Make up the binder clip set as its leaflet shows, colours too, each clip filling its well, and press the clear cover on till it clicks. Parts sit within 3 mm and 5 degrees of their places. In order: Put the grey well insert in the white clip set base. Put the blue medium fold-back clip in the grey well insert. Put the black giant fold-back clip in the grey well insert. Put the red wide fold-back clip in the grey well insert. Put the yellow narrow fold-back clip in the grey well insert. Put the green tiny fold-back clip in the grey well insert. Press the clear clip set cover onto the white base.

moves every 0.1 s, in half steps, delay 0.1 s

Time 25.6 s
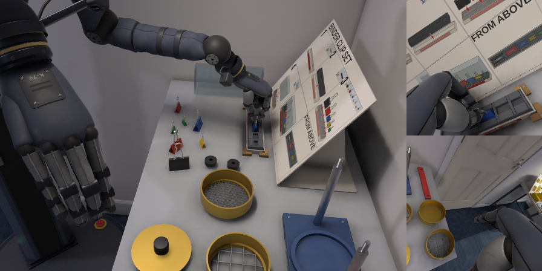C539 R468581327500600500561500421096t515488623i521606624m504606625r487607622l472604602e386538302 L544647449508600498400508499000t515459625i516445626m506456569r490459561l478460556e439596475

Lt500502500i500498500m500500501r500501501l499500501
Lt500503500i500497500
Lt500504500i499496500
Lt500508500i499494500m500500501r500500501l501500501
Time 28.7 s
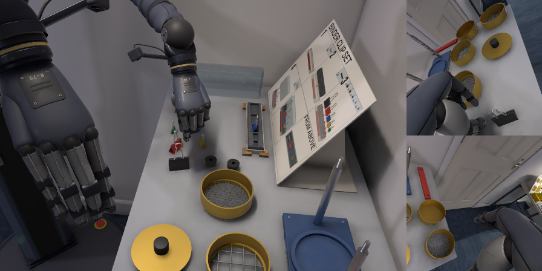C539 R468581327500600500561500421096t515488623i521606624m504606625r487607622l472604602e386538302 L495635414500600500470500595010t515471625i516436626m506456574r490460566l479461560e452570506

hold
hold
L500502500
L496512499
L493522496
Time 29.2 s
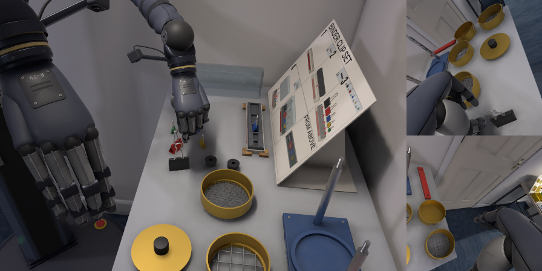C539 R468581327500600500561500421096t515488623i521606624m504606625r487607622l472604602e386538302 L495635414500600500471500596010t515471625i516436626m506456574r490460566l479461560e453570506

L491530496
L492534498500498502500
L492532498
L492526498
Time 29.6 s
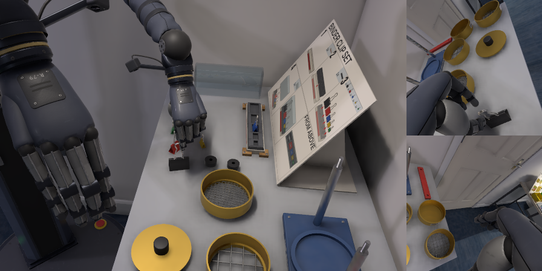C539 R468581327500600500561500421096t515488623i521606624m504606625r487607622l472604602e386538302 L493642414500600500471500596010t515471625i516436626m506456574r490460566l479461560e451573504

L495514497
hold
L500500500
hold
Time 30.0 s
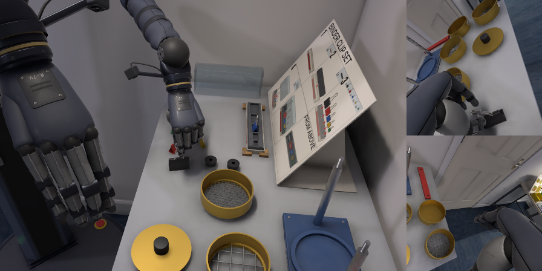C539 R468581327500600500561500421096t515488623i521606624m504606625r487607622l472604602e386538302 L492645413499600500470500595010t515471625i516436626m506456574r490460566l479461560e450574503

Lt500494500i500505500
Li500506500
Lt500494500i500506500
Lt501494500i501506500
Lt500494500i501506500
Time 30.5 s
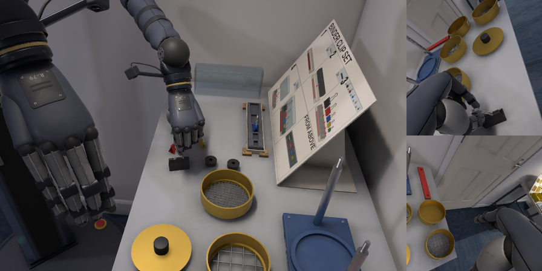C539 R468581327500600500561500421096t515488623i521606624m504606625r487607622l472604602e386538302 L492645413499600500470500595001t515465625i516442626m506456574r490460566l479461560e450574503

Lt500494500i501507500
L500496500t500497499i500504499
L505480503500498500500t501495498i501506498m500500498r500500499l500500499
L515460507500494500500m500500497r500500497l500500498
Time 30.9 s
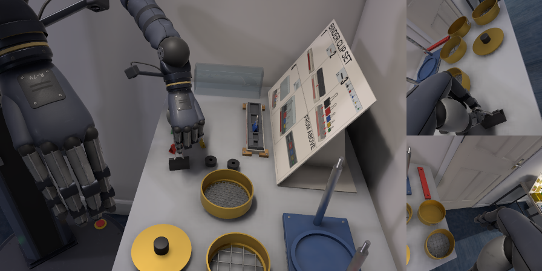C539 R468581327500600500561500421096t515488623i521606624m504606625r487607622l472604602e386538302 L493644413499600500470500595000t515463625i516447626m506456574r490460566l479461560e450574503

L543450518500486500500i501502499m500500497l500500497
L569448530500476500500i500501499m500500497r500500497
L586444537498466500500e501494504
L593444541500460500500i500501499m500500497r499499498l500499498e497504497
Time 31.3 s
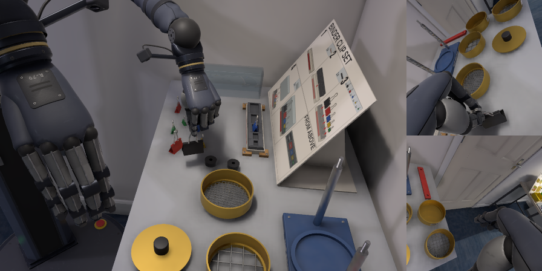C539 R468581327500600500561500421096t515488623i521606624m504606625r487607622l472604602e386538302 L504633418499600499457500590000t515464625i517448626m506456570r491460562l479461557e452571506

L594444545500454500500e500510492
L596446550500450498500
L591456563500448498500
L584466576500446498500
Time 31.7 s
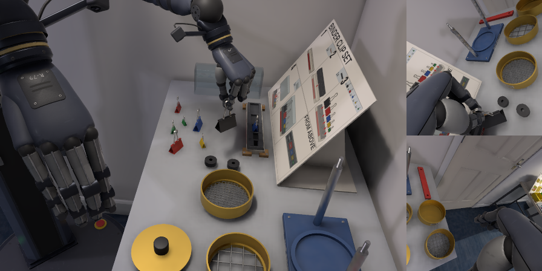C539 R468581327500600500561500421096t515488623i521606624m504606625r487607622l472604602e386538302 L524621429500600498428501570000t515464625i517448626m506456568r490459561l478460555e452572505

L570482591500446498500
L557496603501446496500
L547510611501448496500
L541520609500452498500
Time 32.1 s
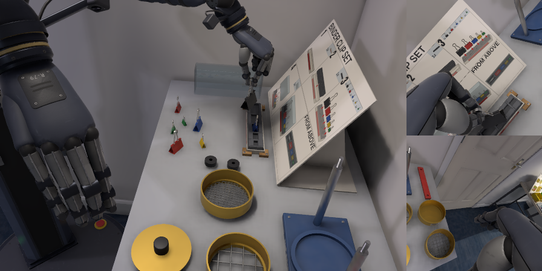C539 R469581327500600500561500421096t515488623i521606624m504606625r487607622l472604602e386538302 L539618450502600498406503535000t515464625i517448626m506456568r490459561l478460555e449575503

L535536600500458498500
L531552585502464498500
L521562556502472498500
L510564529502480498500
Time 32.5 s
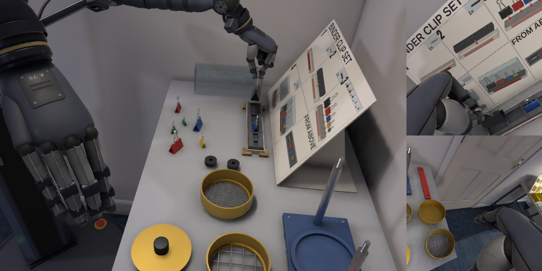C539 R468581328500600500561500421096t515488623i521606624m504606625r487607622l472604602e386538302 L546627471503600499400503506000t515464625i517448626m506456568r490459561l478460555e445579499

L504556511502488498500
L500540502500492498500
L498520500
hold
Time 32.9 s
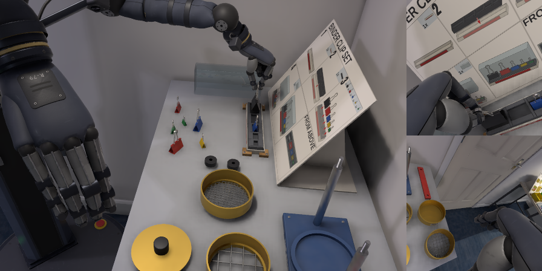C539 R468581327500600500561500421096t515488623i521606624m504606625r487607622l472604602e386538302 L547637473504600499400504497000t515464625i517448626m506456568r490459561l478460555e444584494

L500502500
L500500500
L500500500
L502502502499500504500
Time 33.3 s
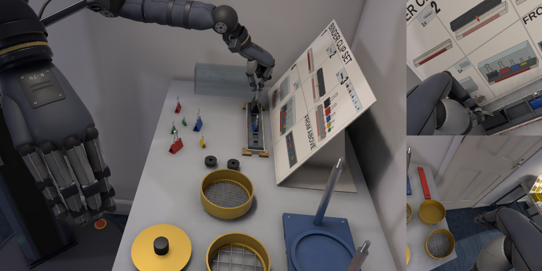C539 R468581327500600500561500421096t515488623i521606624m504606625r487607622l472604602e386538302 L547638473504600499400504497000t515464625i517448626m506456568r490459561l478460555e443585493

L503504505497498505500
L502506502
L500508502
L498510500
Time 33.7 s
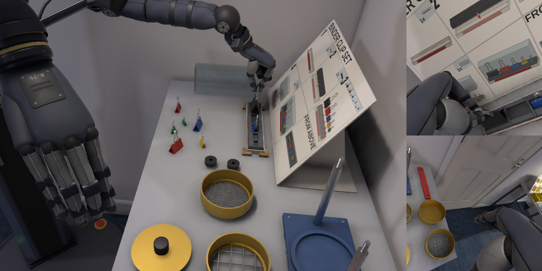C539 R469581328500600500561500421096t515488623i521606624m504606625r487607622l472604602e386538302 L547639474502600498400502496000t515464625i517448626m506456568r490459561l478460555e445584494

L498512500
L500508500
hold
L500500500
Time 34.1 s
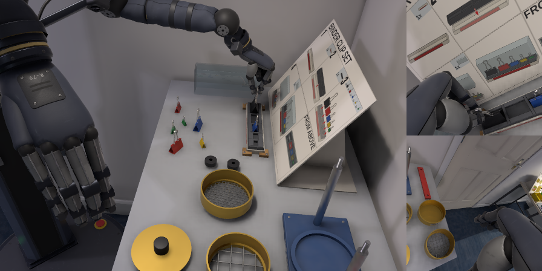C539 R468581327500600500561500421096t515488623i521606624m504606625r487607622l472604602e386538302 L547641474502600498400502496000t515464625i517449626m506456568r490459561l478460555e445585493

hold
Lt501494498
Lt500498499i500500501
Lt500501500i500499500
Lt500502500i500498500
Lt500504500i499498501
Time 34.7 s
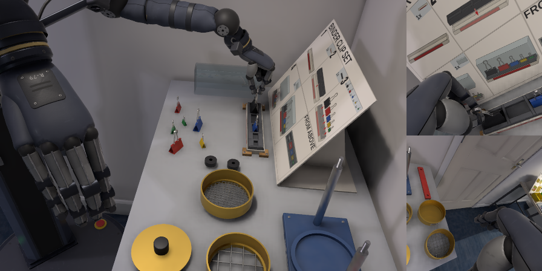C539 R468581327500600500561500421096t515488623i521606624m504606625r487607622l472604602e386538302 L547641474502600498400502496000t515464625i517447626m506456568r490459561l478460555e445585493

Lt500505500i499496501
Lt500507500i499490500m500500503r500500502l500500502
Lt500503499i499492499m500500504r500501503l500501503
Lt500500499i499495499m500500502r500500504
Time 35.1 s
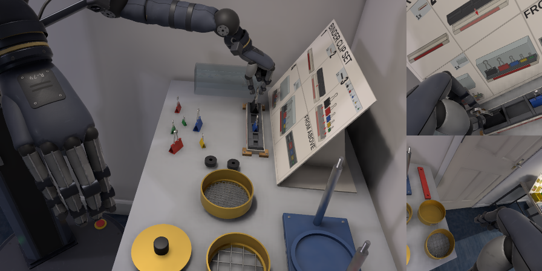C539 R468581327500600500561500421096t515488623i521606624m504606625r487607622l472604602e386538302 L547641474502600498400502496005t515469625i516443627m506456569r490459561l478460555e445585493

Lt500498500m500500502r500500502l501501503
Lt500498500m500500502r500500502l501500501
Ll501500501
Lm500500502
hold
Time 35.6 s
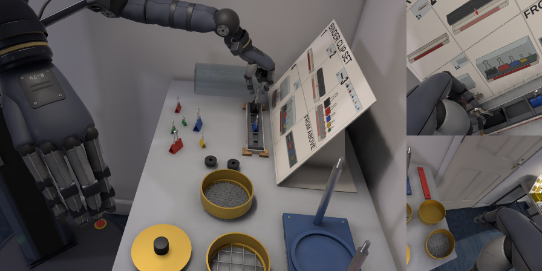C539 R468581327500600500561500421096t515488623i521606624m504606625r487607622l472604602e386538302 L547641474502600498400502496007t515469624i515438626m506456574r490460566l479461559e445585493

hold
L500478500t500502500i500498500
L495456497500502500500
L473450482500506500500
L447458464500510502500
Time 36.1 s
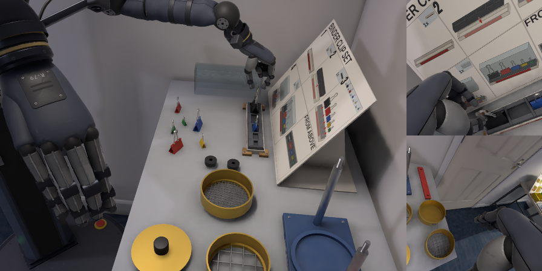C539 R469581327500600500561500421096t515488623i521606624m504606625r487607622l472604602e386538302 L546635473502600498400502497009t515470624i515436626m506456574r490460566l479461559e444584494

L422480446500518502500
L408502435502524500500
L400512431502528500500
L400514431500530502500
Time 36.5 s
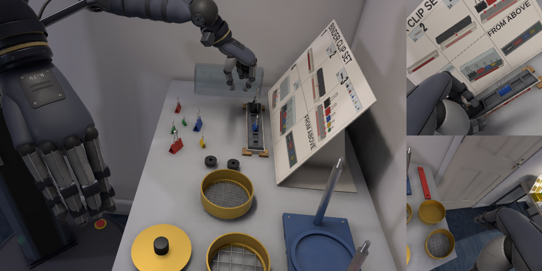C539 R468581327500600500561500421096t515488623i521606624m504606625r487607622l472604602e386538302 L529632460501600499401501511010t515471624i515436626m506456574r490460566l479461559e432582496

L402514431500530502500
L404512434502530502500e445480506
L407512437502528502500e450482503
L415512440500522500500e461480508
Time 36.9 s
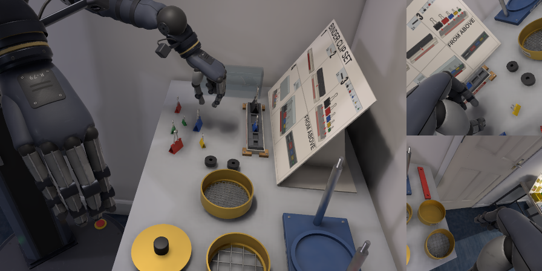C539 R468581327500600500561500421096t515488623i521606624m504606625r487607622l472604602e386538302 L508635446500600500406500534010t515471624i515436626m506456574r490460566l479461559e419579496

L428510447500518500500e475478513
L440508458500514502500e487480513
L461514473500508502500e501484515
L479520485e511490515
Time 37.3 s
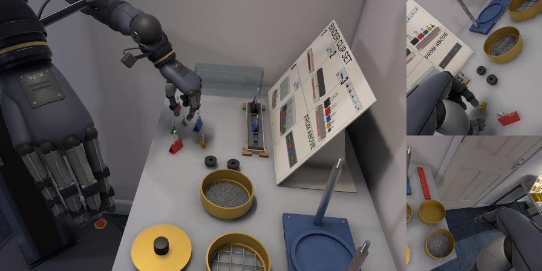C539 R468581327500600500561500421096t515488623i521606624m504606625r487607622l472604602e386538302 L493637435500600500411500545010t515471624i515436626m506456574r490460566l479461559e412575498

L491514494
hold
L500500500
L500500500500502500500
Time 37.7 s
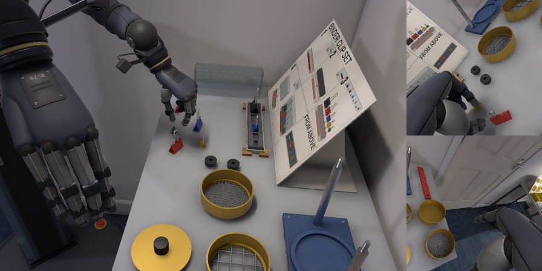C539 R469581327500600500561500421096t515488623i521606624m504606625r487607622l472604602e386538302 L491639433500600500411500545010t515471624i515436626m506456574r490460566l479461559e413574499

hold
L500500502
L500502502
L498510498e504502501
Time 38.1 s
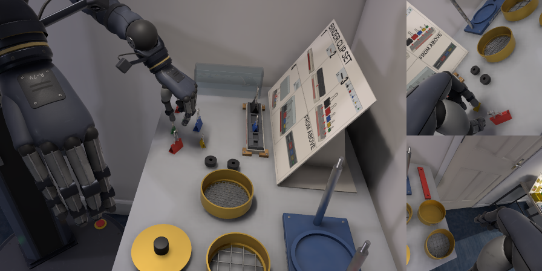C539 R468581327500600500561500421096t515488623i521606624m504606625r487607622l472604602e386538302 L491639434500600500411500546010t515471624i515436626m506456574r490460566l479461559e414574500

L495520493e510504500
L496528491e514504503
L496532491e518504504
L495530493e514504501
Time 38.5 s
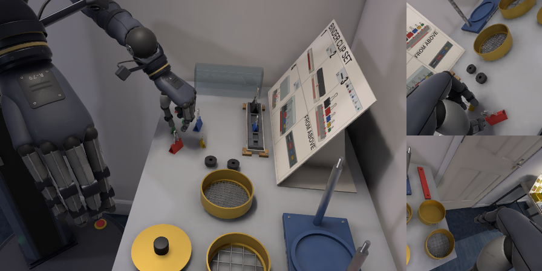C539 R468581327500600500561500421096t515488623i521606624m504606625r487607622l472604602e386538302 L490644432500600500411500546010t515471624i515436626m506456574r490460566l479461559e415574500

L497524493e511504498
L499514496e506502499
hold
hold
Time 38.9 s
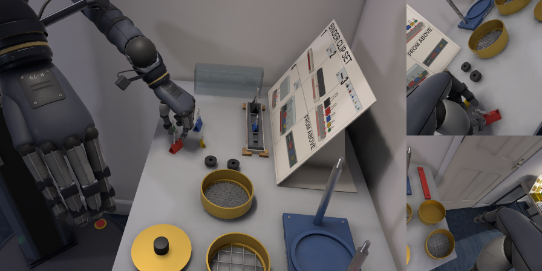C539 R468581327500600500561500421096t515488623i521606624m504606625r487607622l472604602e386538302 L490649431500600500411500546010t515471624i515436626m506456574r490460566l479461559e418575500

hold
Lt500494500i500505500
hold
Li500506500
Lt500495500i501506500
Lt500496500i501506500
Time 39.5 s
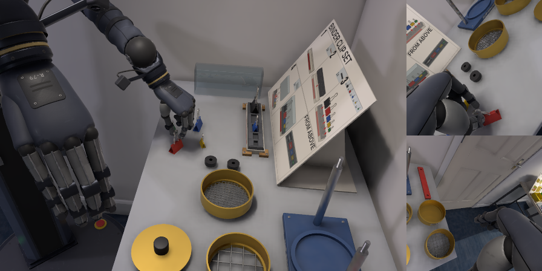C539 R468581327500600500561500421096t515488623i521606624m504606625r487607622l472604602e386538302 L490648431500600500411500546002t515465624i516441626m506456574r490460566l479461559e418575500

Lt500495500i501506500
Lt500495500i501505500
Lt500498499
Lt501496498i501505498m500500498r500500498l500500499
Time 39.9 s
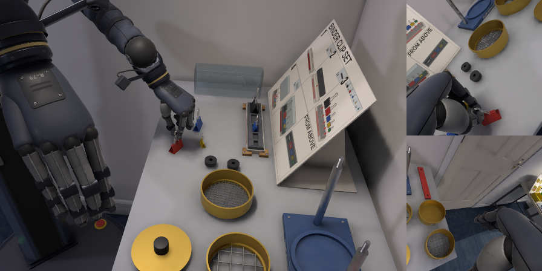C539 R468581327500600500561500421096t515488623i521606624m504606625r487607622l472604602e386538302 L490648431500600500411500546000t515462625i516446626m506456574r490460566l479461559e418575500

Lm500500497r500500497l500500498
L502486502500498500500t501493498i501507498m500500497l500500497
L503462503m500500497r500499498
L522444511500494500500
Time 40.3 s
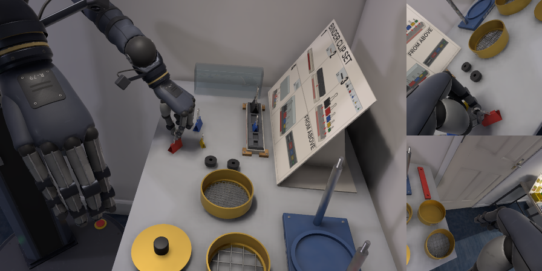C539 R468581327500600500561500421096t515488623i521606624m504606625r487607622l472604602e386538302 L490647431500600500411500546000t515462624i517447626m506456572r490460563l479461557e418575500

L554436526498488500500m500500497r500499498l500499498
L581438540498484500500
L599448551500480500500
L609456553500476498500
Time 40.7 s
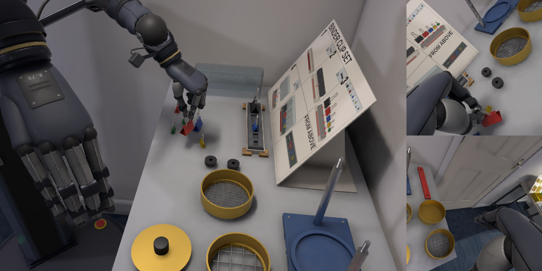C539 R468581327500600500561500421096t515488623i521606624m504606625r487607622l472604602e386538302 L500634437500600499408500538000t515462624i517447626m506456568r490459561l478460555e424571505

L611458555498472498500
L609460555498472498500e565500502
L609464555500472498500e570500499
L605486552501474496500e564508489
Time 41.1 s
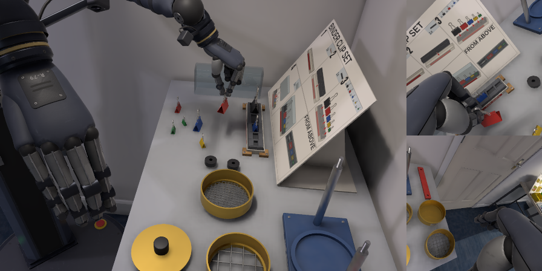C539 R468581327500600500561500421096t515488623i521606624m504606625r487607622l472604602e386538302 L524625449501600498402501519000t515462624i517447626m506456568r490459561l478460555e439571507

L594524547501478496500
L566556533500482498500
L533572516500486498500
L509570506500490498500
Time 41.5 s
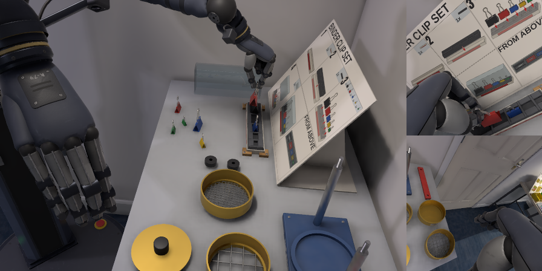C539 R469581328500600500561500421096t515488623i521606624m504606625r487607622l472604602e386538302 L544629459502600499400502502000t515462624i517447626m506456568r490459561l478460555e450574503

L498556500502494498500
L496536499
L498516500500500498500
hold
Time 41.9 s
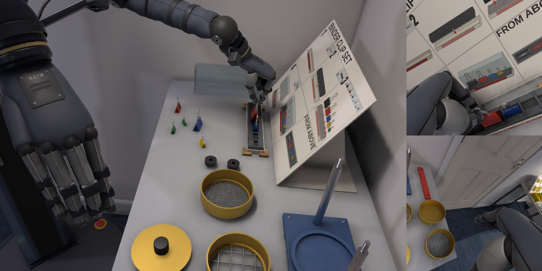C539 R468581327500600500561500421096t515488623i521606624m504606625r487607622l472604602e386538302 L546641460503600499400503497000t515462624i517447626m506456568r490459561l478460555e450580498

hold
hold
hold
L498502502500498492500
L495506503497496485500
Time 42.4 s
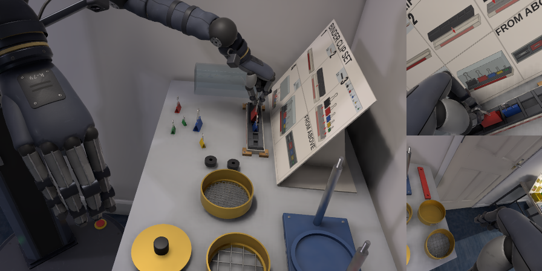C539 R468581327500600500561500421096t515488623i521606624m504606625r487607622l472604602e386538302 L546641460504600499400504497000t515462624i517447626m506456568r490459561l478460555e449580498

L496506501
L498506500
L500510500
L500514500
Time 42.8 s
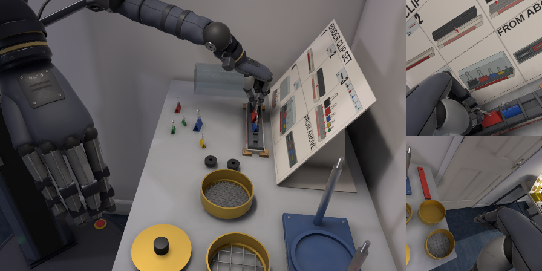C539 R468581327500600500561500421096t515488623i521606624m504606625r487607622l472604602e386538302 L545642460510599498401510496000t515462624i517447626m506456568r490459561l478460555e445583496

L500510500
hold
hold
hold
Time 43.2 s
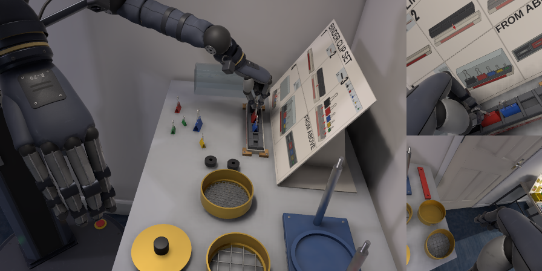C539 R468581327500600500561500421096t515488623i521606624m504606625r487607622l472604602e386538302 L545644460510599498401510496000t515462624i517447626m506456568r490459561l478460555e445583495

Lt501495499i500505499
Lt500498500i500502500
Lt500501500i500499500
Lt500502499i500497500
Lt500503500i500497500
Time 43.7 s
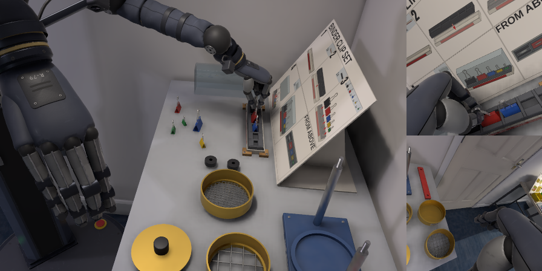C539 R468581327500600500561500421096t515488623i521606624m504606625r487607622l472604602e386538302 L545644460510599498401510496000t515462625i517446626m506456568r490459561l478460555e445583495

Lt500505500i500496500
Lt500506500i499492500m500500503r500500502l500500502
Lt500504500m500500504
Li499496500m500501504
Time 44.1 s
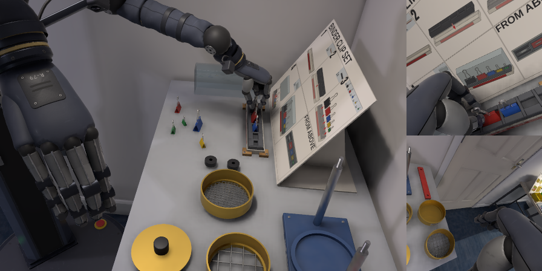C539 R468581327500600500561500421096t515488623i521606624m504606625r487607622l472604602e386538302 L545644460510599498401510496003t515467625i517442626m506456569r490459561l478460555e445583495

Lm500500503r500500502l500500502
Lr500500502
Lm500500502r500500502
Lr500500502l501500501
hold
Lr500501501l501501501
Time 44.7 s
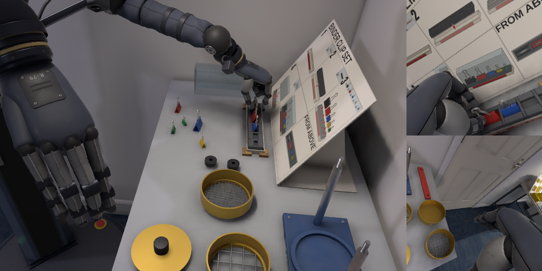C539 R468581327500600500561500421096t515488623i521606624m504606625r487607622l472604602e386538302 L545644460510599498401510496007t515469625i516438626m506457574r490459565l478460559e445583495

L500496500t500502500i499498499
L500476500
L495458497t500501500
L467462482500492502500e477500503
L434476465501484504500
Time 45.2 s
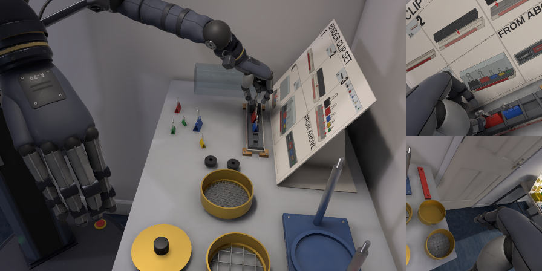C539 R469581327500600500561500421096t515488623i521606624m504606625r487607622l472604602e386538302 L545640460510599498401510496010t515471625i515436625m506456575r490460566l479461559e444582496

L410496452501478506500
L401514446500472508500e429538443
L402522444500472510500e447522462
L409522447500474508500e472504488
